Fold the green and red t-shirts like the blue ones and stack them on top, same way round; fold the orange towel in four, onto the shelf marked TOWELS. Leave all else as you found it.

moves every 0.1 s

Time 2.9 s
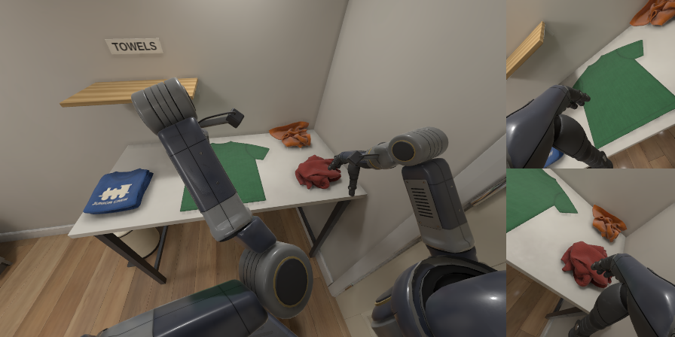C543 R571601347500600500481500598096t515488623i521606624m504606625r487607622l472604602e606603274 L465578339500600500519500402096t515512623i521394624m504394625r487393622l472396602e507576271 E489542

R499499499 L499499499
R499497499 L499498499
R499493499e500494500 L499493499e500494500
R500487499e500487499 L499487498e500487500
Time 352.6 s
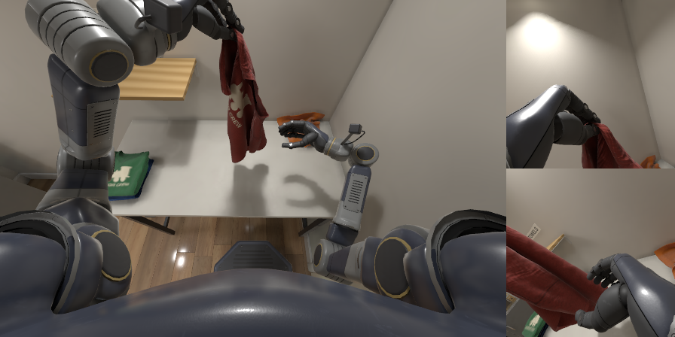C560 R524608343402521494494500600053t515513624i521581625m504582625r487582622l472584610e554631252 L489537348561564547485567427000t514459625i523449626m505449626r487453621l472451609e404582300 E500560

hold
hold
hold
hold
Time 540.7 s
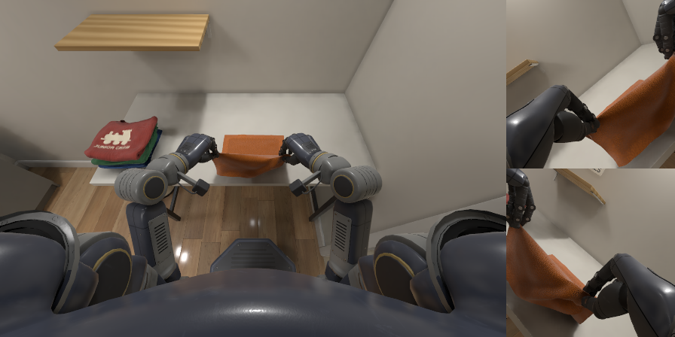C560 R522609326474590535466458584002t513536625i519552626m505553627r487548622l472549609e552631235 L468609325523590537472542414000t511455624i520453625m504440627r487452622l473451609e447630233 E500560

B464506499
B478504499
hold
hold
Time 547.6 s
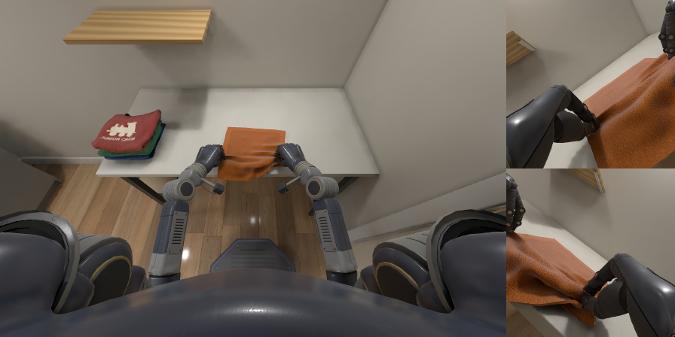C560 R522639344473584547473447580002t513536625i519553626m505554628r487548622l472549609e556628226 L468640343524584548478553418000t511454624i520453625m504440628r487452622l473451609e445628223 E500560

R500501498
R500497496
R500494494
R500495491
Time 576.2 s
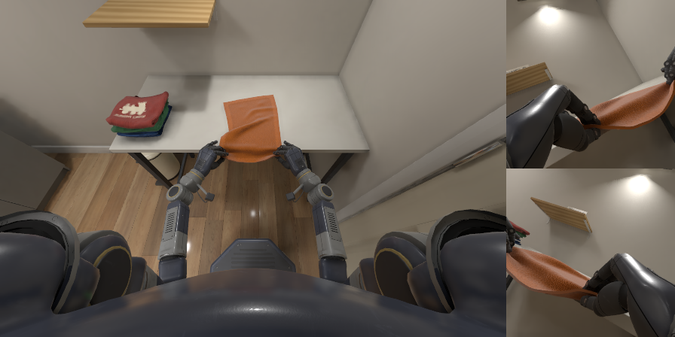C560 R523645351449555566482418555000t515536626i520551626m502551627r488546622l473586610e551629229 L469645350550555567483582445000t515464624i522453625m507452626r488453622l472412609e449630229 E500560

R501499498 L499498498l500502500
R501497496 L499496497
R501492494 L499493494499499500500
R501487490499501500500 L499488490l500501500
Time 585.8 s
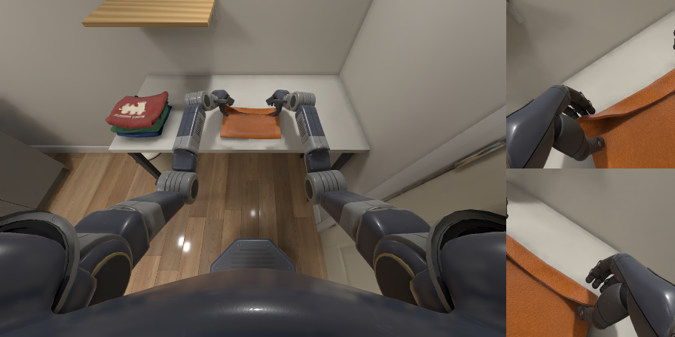C560 R523638411479595525489473596040t515519624i521575625m504573626r487571622l472577610e549610297 L467638411520595524491527404040t515481624i521425625m504426625r487426622l472423610e447610297 E500560

R500499502499500499500t500501500 L501498503r500499500
R499498503t500501500i500499500 L500498502
R499498503 L500498502
R500498503 L500498503499500500500
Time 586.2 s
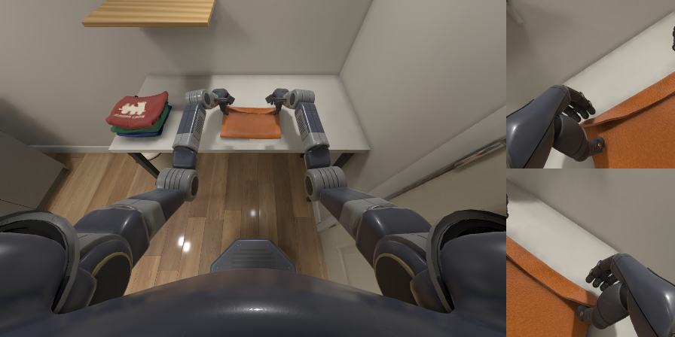C560 R523638413480595524489474596040t515519624i521574625m504575626r488575622l472577609e549608299 L467638412520595524491526404040t515481624i521426626m504426625r487425622l472423610e447608298 E500560

R500498503 L500497504
R500497503 L500497504
R500496503 L500497503
R500494502 L500495502501500500500
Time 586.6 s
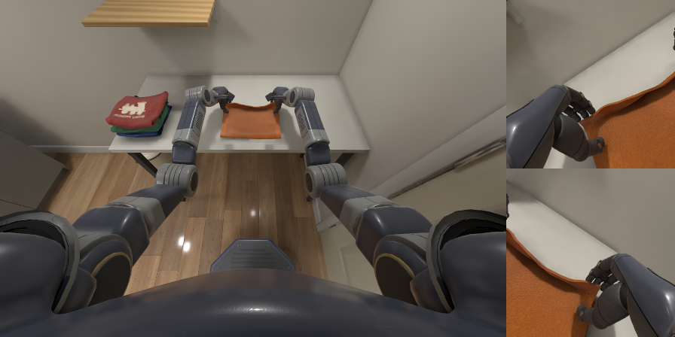C560 R523637415480595524489474596040t515519624i521574625m504575626r488575622l472577609e549606301 L467637414520595523491525404040t515481624i521426626m504426625r487425622l472423610e447606300 E500560

R500493500501500500500 L500492500
R500489499 L500489499502500500500
R500485498502500501500 L500485498502500500500
R500482499 L500483498502500500500
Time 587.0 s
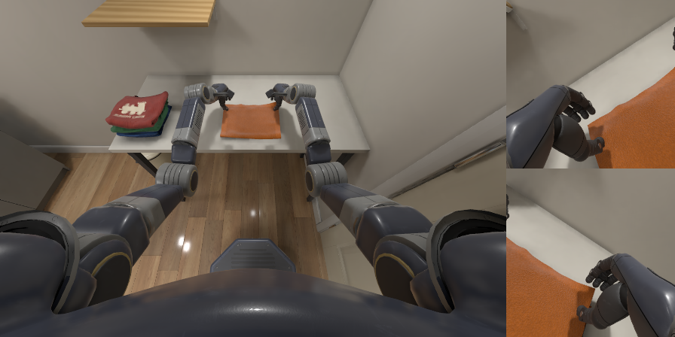C560 R523632415480595525489472595040t515519624i521574625m504575626r488575622l472577609e549606301 L467633415520595525491528404040t515481624i521426626m504426625r487425622l472423610e447606300 E500560

R501483498502500500500 L500482498502500500500
R501483497502499500500 L500484497502501499500
R500485494502498501500 L500485494502502498500
R500486491503498502500 L500485491503502498500
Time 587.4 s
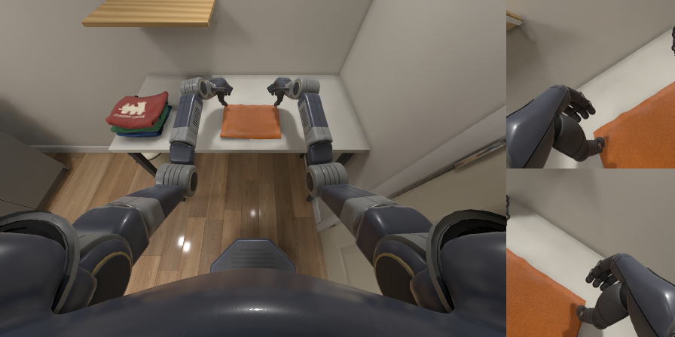C560 R523626414479594528488469594040t515519624i521574625m504575626r488575622l472577609e549606301 L467626414521594528490531405040t515481624i521426626m504426625r487425622l472423610e446606300 E500560

R500487488503498502500 L500486489503502499500
R500488488502498501500 L500488488502502499500
R500492491501499501500 L500492490
R500495494501499501500 L500495494
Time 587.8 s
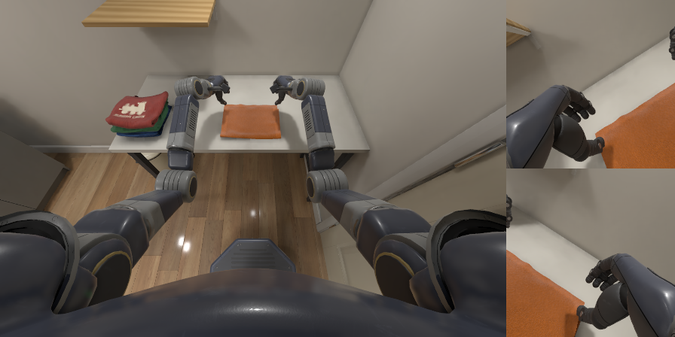C560 R523621410476592530487466593040t515519624i521574625m504575626r488575622l472577609e550609298 L468621410524592531488534407040t515481624i521426626m504426625r487425622l472423610e446609297 E500560

hold
hold
R500499499
hold
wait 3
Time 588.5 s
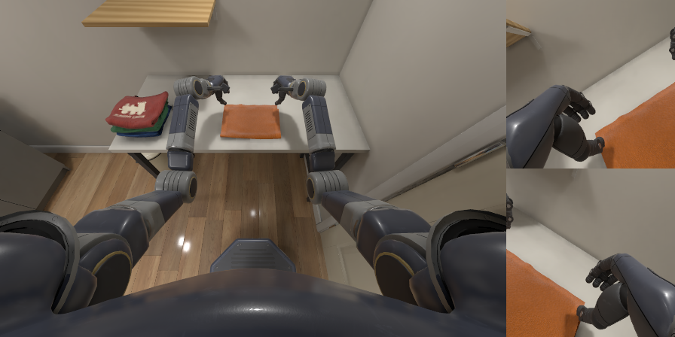C560 R523620409475592531486466593040t515519624i521574625m504575626r488575622l472577609e550610297 L468621409524592530488534407040t515481624i521426626m504426625r487425622l472423610e446610297 E500560

R500498499 L500499499501500500500
hold
hold
hold
R498500503t500505500i500495500m500494500r500495500l500496500 L502499502t500496501i500506500m500505500r500505500l500504500
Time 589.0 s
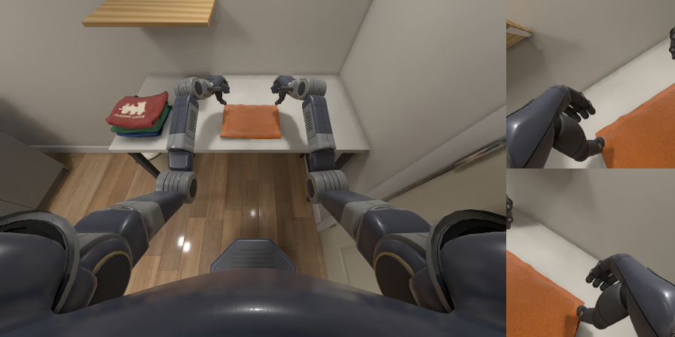C560 R523620410475592531486466593040t515519624i521574625m504575626r488575622l472577609e550610298 L468621409524592531488534407040t515481624i521426626m504426625r487425622l472423610e446610297 E500560

R497502507501500499500 L503501506501500500500
R495505512503501499500t500505500i500495500r500495500l500496500 L505504513503500500500t500495500i500506500m500505500r500505500
R493508517504501499500t499500500i500499500m500499500r500497500l500496500 L506507518504499501500t500498500i500501500m500501500r500504500l501504500
R492510519504501499500t500507498i500496499m500498499 L507510519504498501500t500491498i500505499m500503499
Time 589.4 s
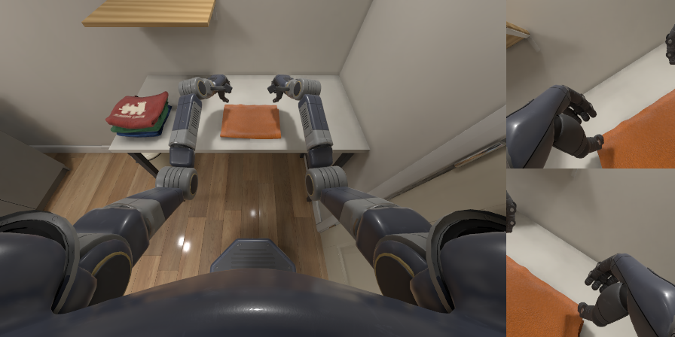C560 R521623415477591534487463592029t515524624i521569625m504569626r488569622l472572610e549607300 L469622415523591534488537408030t515476625i521432626m504431625r487431622l472427610e447607299 E500560

R493512518504502499500t500502500i500498500m500498500 L508513519504498502500t500497500i500501500m500502500
R493514516505502499500t501507498i500496499m500497499 L508514517505499502500t500494498i500504499m500502499
R494515514505502498500t501514497i500493499m500495499 L506515514505499501500t500502500i500498500m500501500
R495517510504501498500t500501500i500499500m500499500 L505517511504498501500
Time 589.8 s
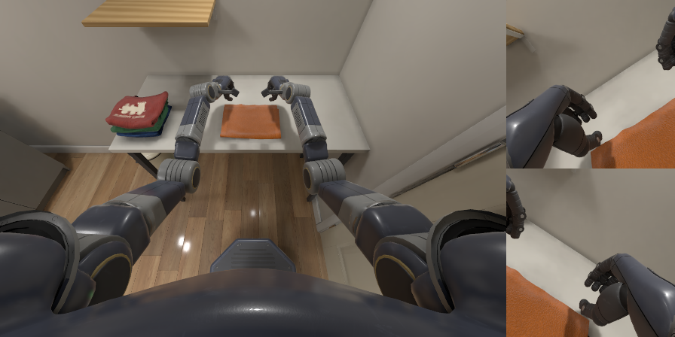C560 R518629423479589540488457590018t516532623i521565624m504566625r488568622l472570610e546603303 L472629423520589540489543410022t516471623i521435625m504433625r487432622l473430610e449603302 E500560

R496517507504501499500t499495502i500503501m500502501 L505517510504499501500
R497519505 L504518507t500501501
R497519504 L502519504m500499500
R498514502t500498500 L501514502
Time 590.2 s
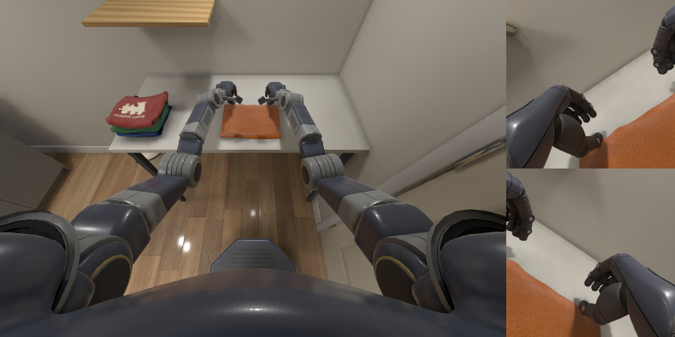C560 R516637427481588543488455588025t515527624i521567625m504567626r488568622l472570610e545601305 L474637427519588543490545412026t515474624i521432625m504433625r487432622l473430610e450599305 E500560

R500508499 L501508500
R500503498 L501502499
hold
L500500497
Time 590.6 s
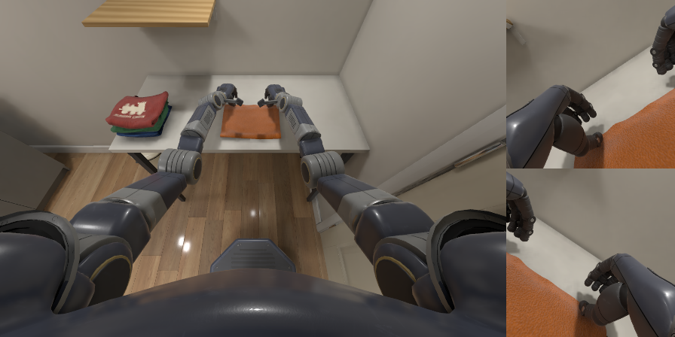C560 R516640427481588543489454588025t515527624i521567625m504568626r488568622l472570610e545600306 L474640428519588543490546412026t515473624i521432625m504432625r487432622l473430610e450598307 E500560

hold
Rt500498501 Lt499502500
R500499498
hold
R500500497 L500499497
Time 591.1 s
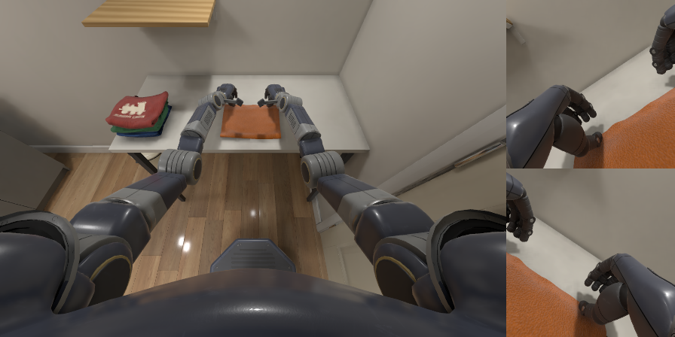C560 R516640427481588543489454588025t515527625i521567625m504568626r488568622l472570610e545600306 L474640428519588543490546412025t515473624i521432625m504432625r487432622l473430610e450598306 E500560

R500499496t500497500 L500499495
R500499495 L500499493t500503500
R500499494 L500499492
R500500494 L500499492t500504501
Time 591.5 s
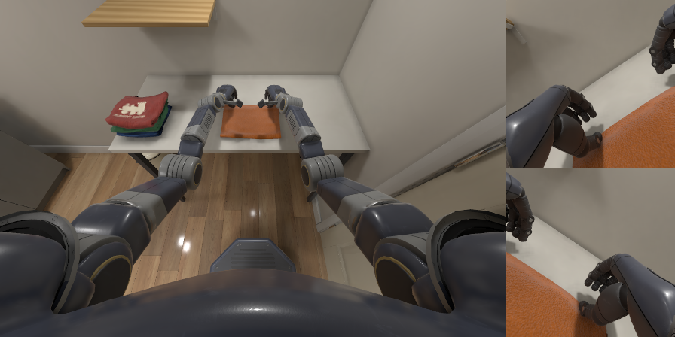C560 R516640425481588543488454588025t515527624i521567625m504568626r488568622l472570610e545602304 L474640426519588543490546412026t515473624i521432625m504432625r487432622l473430610e450601304 E500560

R500499495 L501499492
R499499495 L501499493
R499499495t500497501 L501499493
R500499495 L500500493
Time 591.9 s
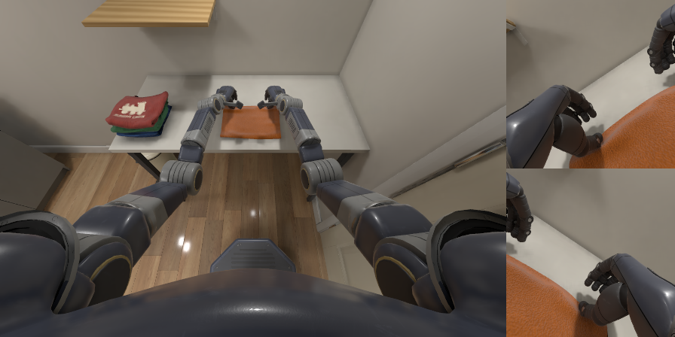C560 R516640424481588543489455588026t515526624i521567625m504568626r488568622l472570610e545604303 L474640424519588543490546412027t515474624i521432625m504432625r487432622l473430610e450605301 E500560

R500499496 L500500495
R500500497 L500499497
hold
Rt500498500 L500500498
hold
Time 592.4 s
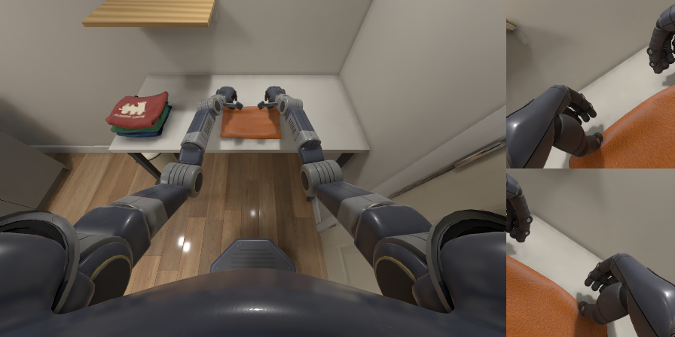C560 R516640423481588543489455588026t515526624i521567625m504568626r488568622l472570610e545605302 L474640423519588543490546412026t515474624i521432625m504432625r487432622l473430610e450606300 E500560

hold
R500498499t500493500i500504500m500504500r500504500l500504500 L500498499t500508500i500496500m500496500r500495500l500496500
R500496499t500483500i500512500m500512500r500512500l500512500 L500496499t500518500i500487500m500487500r500488500l500488499
R500492498t500472499i500520500m500520500r500516500l500520499 L500493498t500530498i500479500m500482500r500484501l500483500
R500489498t500464497i500525500m500523500r500522500l500522497 L500490498t500529498m500483500r500485500l500486500
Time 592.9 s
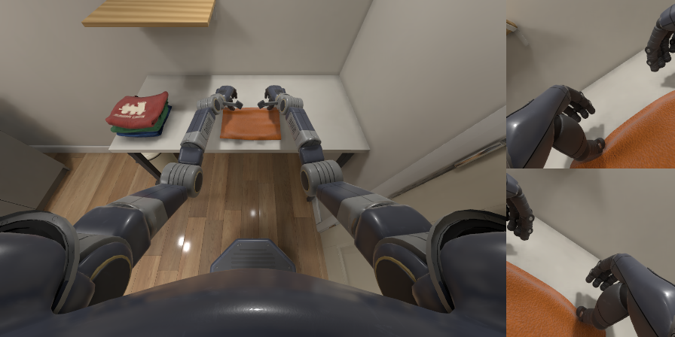C560 R516638423481588543489455588050t515513625i521578626m504579626r488578622l472581610e545605302 L474638422519588543490546412051t515487625i521421625m504421625r487422622l473418610e450606300 E500560

R500487497t501462493i500521501m500523500r500522500l500520494 L499488497t500524497r500488500
R500487497t500470491m500516499r500518499 L498487497t499515497r500493499l500496499
R499487497498501499500t500483493i500507499r500510499 L497486497t499504499
R497488496496503499500t499507503 L495485495501501499500t500491502
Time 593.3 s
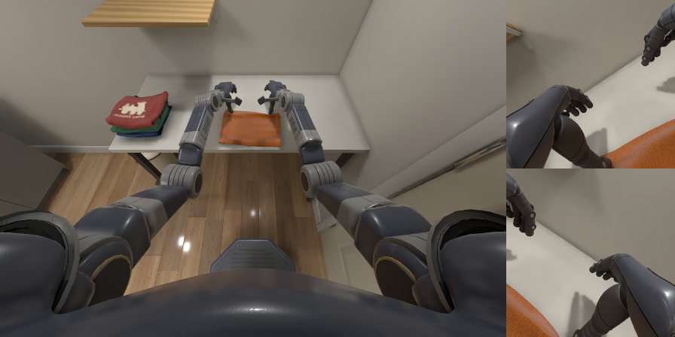C560 R516633422481589542489456589096t516475617i521600626m504602625r488601621l472599605e545605301 L473633422519588543490545411084t515510622i521411625m504411625r487410622l472410609e450607299 E500560

R494489492495505498500t501515507 L490485491502502499500t500487502
R492491488494506498500t500515507 L486485486502502499500t500488502
R490491485494506498500t500509503 L483486481502502499500
R488492483493506497500t499504501 L481486478501503499500
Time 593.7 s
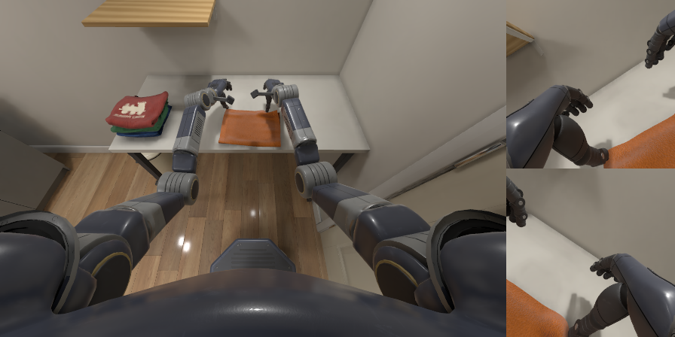C560 R513629418487593535495464593096t516490624i521602625m504602625r488602621l472600605e541605301 L468627416521587545488548413071t515497624i521411625m504411625r487410621l472409609e446611295 E500560

R488494482493506497500 L482489477501503498500
R488495483493506497500 L483491476502502498500
R488497484493506498500 L485494475502502498500
R488498485493506499500l500502499 L487496474503503498500
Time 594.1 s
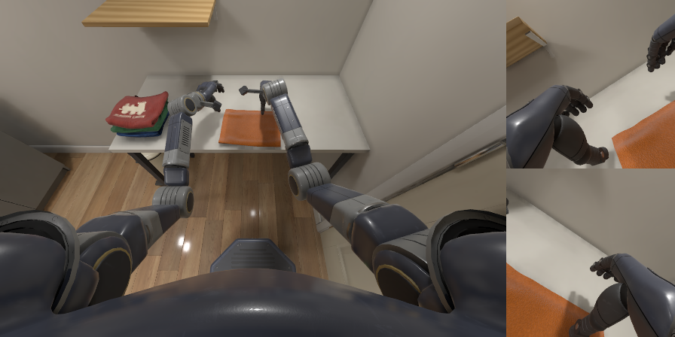C560 R508628411493596526503474596095t515491624i521602625m504602625r488602621l472600605e536605300 L460623406525585546486551415070t515496624i521411625m504411625r487410621l472409609e442618287 E500560

R487500485493506499500 L489499472504503498500
R486500484493506499500 L490499470504503498500
R486502484493506499500 L490499468504503498500
R485502484493506499500 L490499466504503498500
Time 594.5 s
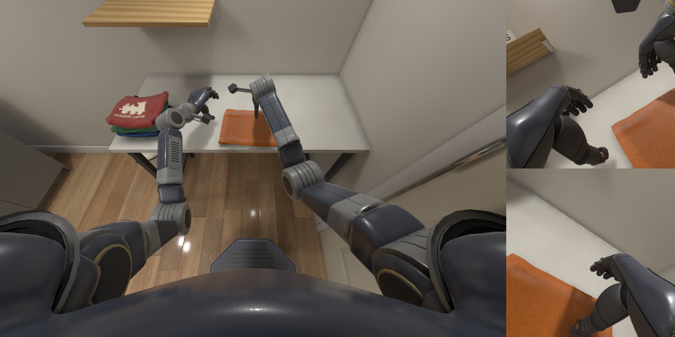C560 R502628404497599517512484598095t515491624i521602625m504602625r488602621l472602604e532604300 L456623394530581550484556419070t515496624i521411625m504411625r487410621l472409609e441624275 E500560

R486503485493506499500 L491499464504503498500
R488503487494506499500 L492499464504503498500
R491504490494506499500 L494500464504503498500
R493504493493506499500 L496500465504503498500
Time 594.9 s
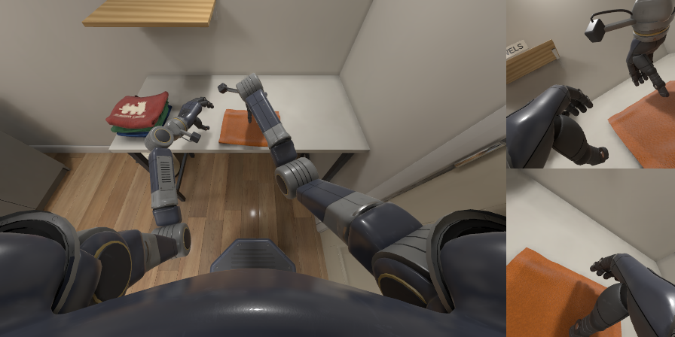C560 R497630398499600507521493598095t515491624i521602625m504602625r488602621l472602604e527601301 L453623379534577554483562423070t515496624i521411625m504411625r487410621l472409609e442629261 E500560

R496505495495504499500 L498500465504503498500
R498506497498502500500 L500501466504503497500
R500508498499501500500 L500502466504504497500
R500509498 L500503466504504498500
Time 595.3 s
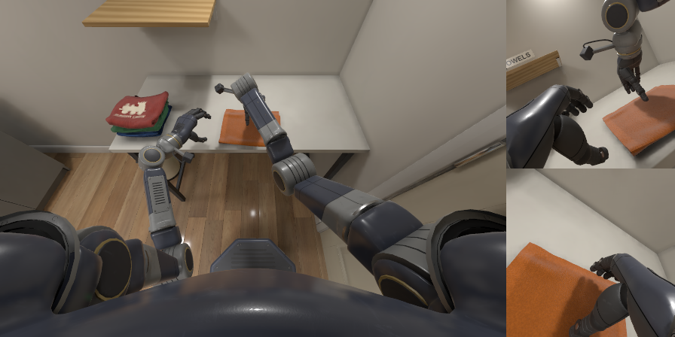C560 R496633397501600502525498597095t515491624i521602625m504602625r488602621l472602604e525598302 L452623364540572557482567429070t515496624i521411625m504411625r487410621l472409609e446631248 E500560

R500511498 L500504466504504498500
R500513498 L501504466504504497500
R500513499 L500504469504504497500
R501511499 L500504474503503498500
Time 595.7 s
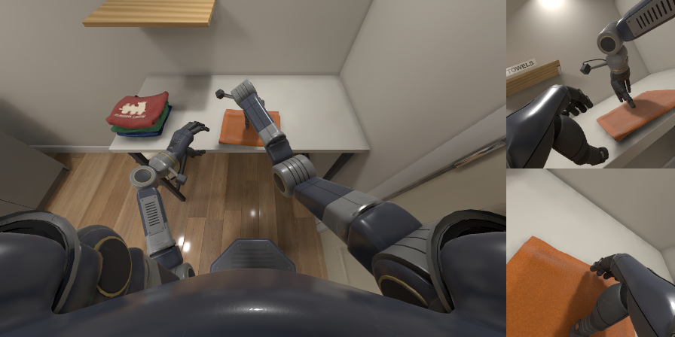C560 R495639397501600502525498597095t515491624i521602625m504602625r488602621l472602604e525599301 L452625350545566560480573434070t515496624i521411625m504411625r487410621l472409609e451631236 E500560

R501508499 L500503482502502499500
R501504499 L501502488501502499500
L501501494
hold
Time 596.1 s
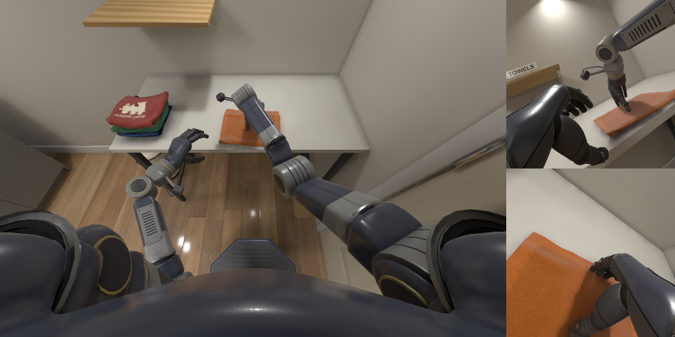C560 R495641397501600502525498597096t515491624i521602625m504602625r488602621l472602604e526600301 L452626344548564560480574436070t515496624i521411625m504411625r487410621l472409609e453630231 E500560

hold
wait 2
R500500500
R500500500500498500500
R500500501500497500500
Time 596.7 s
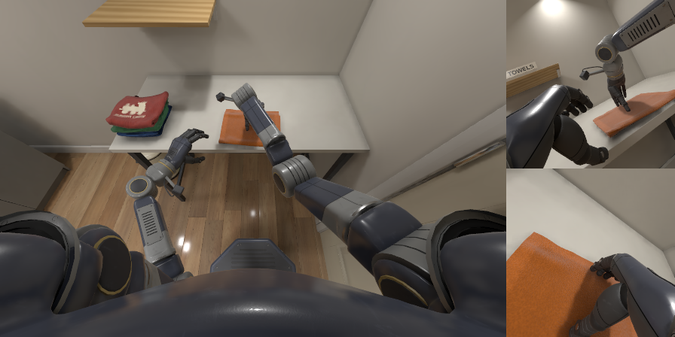C560 R495641397501600501524498597096t515491624i521602625m504602625r488602621l472602604e526599301 L452626344548564560480574436070t515496624i521411625m504411625r487410621l472409609e453630231 E500560

R500500501501496500500t500501500
R499500502501494500500
R499500502500493500500
R499500502500492500500t500502500
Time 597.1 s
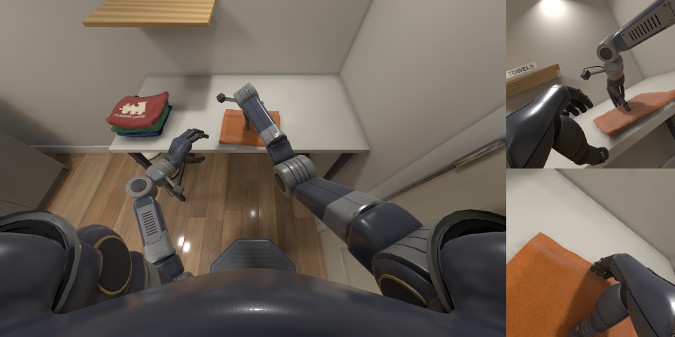C560 R495641398501600501516498599096t515490623i521602625m504602625r488602621l472602604e526599301 L452626344548564560480574436070t515496624i521411625m504411625r487410621l472409609e453630232 E500560

R498500502501491500500t500503500
R498499502501490500500t500504500
R498499503500489501500t500505501
R497500502500488500500
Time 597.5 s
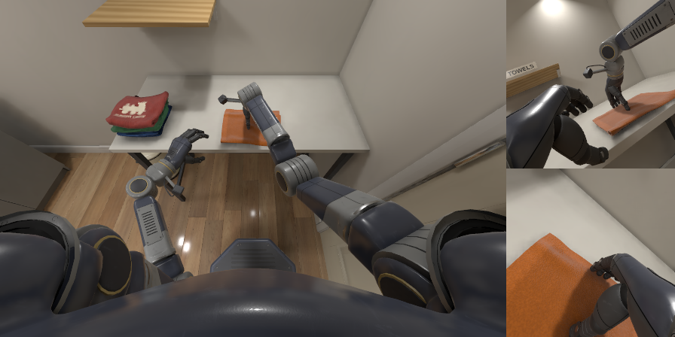C560 R493641400500600501501499600094t516493623i521602625m504602625r488602621l472602604e528599302 L452626344548564560480574436070t515496624i521411625m504411625r487410621l472409609e453630232 E500560

R497500502501487500500
R497499501501486500500
R497499500500486500500
R497500499500485501500t499502500
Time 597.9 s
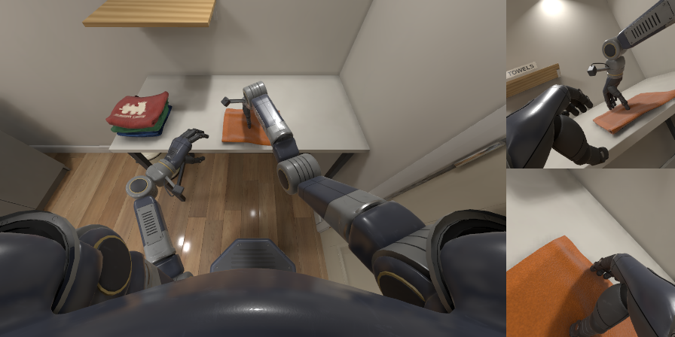C560 R492641400500600502481499598093t516494624i521602625m504602625r488602621l472602604e529599303 L452626344548564560480574436070t515496624i521411625m504411625r487410621l472409609e453630232 E500560

R497500499501485501500
R497500498501484500500
R497500497500484500500
R497500496500484500500
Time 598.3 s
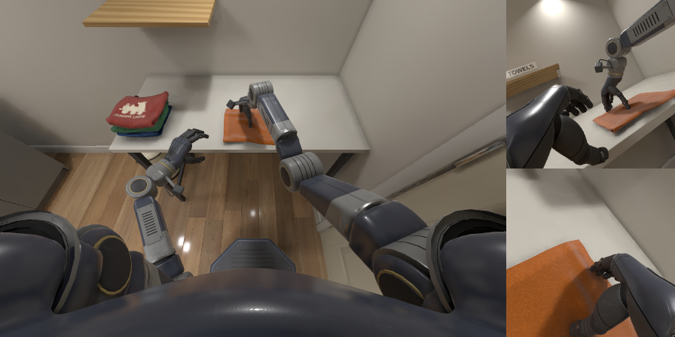C560 R490641400499600502458498591092t516495624i521602625m504602625r488602621l472602604e530598304 L452626344548564560480574436070t515496624i521411625m504411625r487410621l472409609e453630231 E500560

R498500496500484500500
R498500495500483500500t498501500
R498500495500483500500
R498500494500484500500
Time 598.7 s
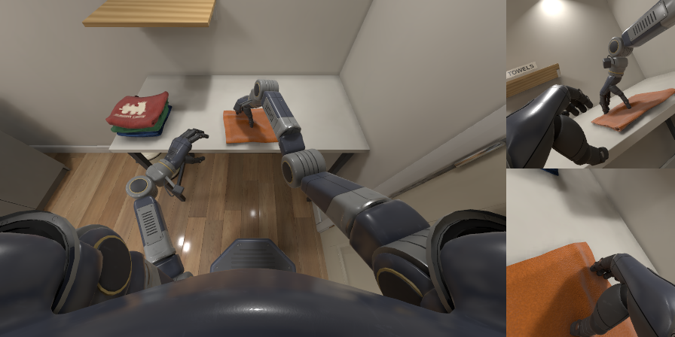C560 R488641398499600501437499578091t515496624i521602625m504602625r488602621l472602604e531596306 L452626344548564560480574436070t515496624i521411625m504411625r487410621l472409609e453630231 E500560

R498500494500484501500
R499500493501484501500
R499500492501485500500
R499500491500485500500
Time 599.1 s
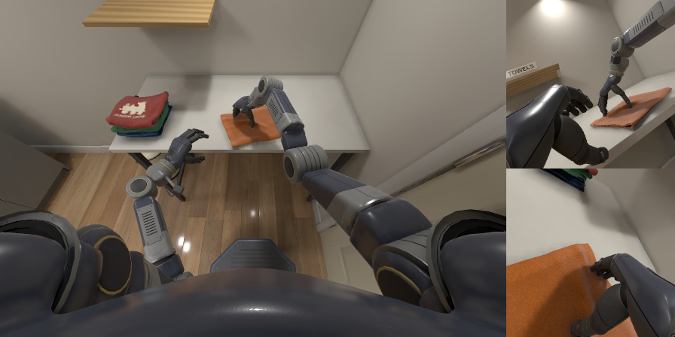C560 R487641396499600502421498561090t515496624i521602625m504602625r488602621l472602604e532594307 L452626344548564560480574436070t515496624i521411625m504411625r487410621l472409609e453630231 E500560

R500500491500486500500
R500500490500486500500t500499500
R500500490500487500500t501499500
R500500490500488500500
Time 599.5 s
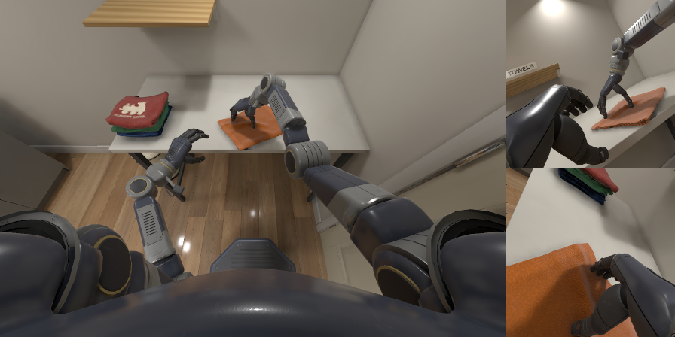C560 R487641392499600501410498543091t514496624i521602625m504602625r488602621l472602604e533591309 L452626344548564560480574436070t515496624i521411625m504411625r487410621l472409609e453630231 E500560

R500500490500489500500i500499500
R500500490500490501500i500498501
R501500490500491501500t502500500i500497501
R501500490500492500500i500496501
